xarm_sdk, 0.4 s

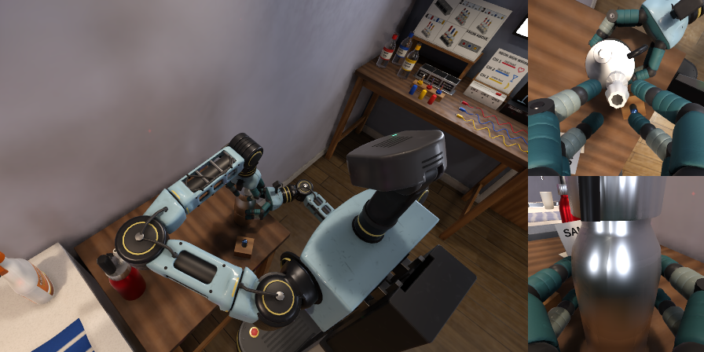R 415 23 93, 37 93 -8, 93 -37 0, 66, tips 19 -41 131, 19 42 131, -19 42 131, -19 -42 131. L 392 51 225, 9 -15 -98, -86 -51 0, 26, tips 19 21 131, 19 -21 131, -19 -20 131, -19 21 131. Base. Camera 1 401 951, 43 -46 -77, -63 -77 11
right.set_servo_cartesian([415.2, 22.7, 92.9, 176.9, -85.4, 71.5])
right.set_gripper_position(505)
right.move_thumb(18.5, -40.8, 130.6)
right.move_index(18.6, 41.7, 131.0)
right.move_middle(-18.6, 42.1, 131.2)
right.move_ring(-18.6, -41.6, 131.2)
left.set_servo_cartesian([392.3, 50.7, 225.4, -179.9, -10.0, -59.5])
left.set_gripper_position(199)
left.move_thumb(18.7, 21.2, 130.5)
left.move_index(18.6, -21.2, 131.0)
left.move_middle(-18.6, -20.4, 130.9)
left.move_ring(-18.6, 20.6, 130.7)
base.move(0.0, 0.0, 0.0)

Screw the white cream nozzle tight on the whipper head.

right.set_servo_cartesian([414.9, 22.6, 90.5, 179.4, -85.3, 69.0])
right.set_gripper_position(393)
right.move_thumb(17.8, -14.6, 126.4)
right.move_index(19.6, 3.1, 121.3)
right.move_middle(-17.6, 2.5, 121.3)
right.move_ring(-17.6, -3.5, 122.2)
left.set_servo_cartesian([387.9, 45.3, 228.8, -180.5, -0.1, -40.3])
left.set_gripper_position(202)
left.move_thumb(18.7, 21.2, 130.6)
left.move_index(18.6, -21.3, 130.9)
left.move_middle(-18.6, -20.1, 130.5)
left.move_ring(-18.6, 20.4, 130.5)
base.move(-0.1, 0.0, 0.0)
